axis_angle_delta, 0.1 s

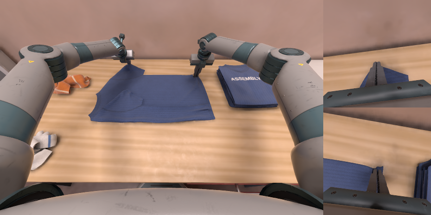R 816 -233 823, 20 0 -98, 0 -100 1, 4. L 928 233 846, 61 0 -79, 1 -100 0, 3. Base. Head 0 55. Camera 130 0 1426, 57 0 -82, 0 -100 0

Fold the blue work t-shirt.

right position: -0.6 0.0 1.2; rotation: 0.08 -0.99 0.13 3.5; gripper: 0.7
left position: -1.6 0.0 3.2; rotation: 0.00 -0.95 -0.32 1.5; gripper: 0.0
base: 0.0 0.0 0.0
head: 0.1 0.0
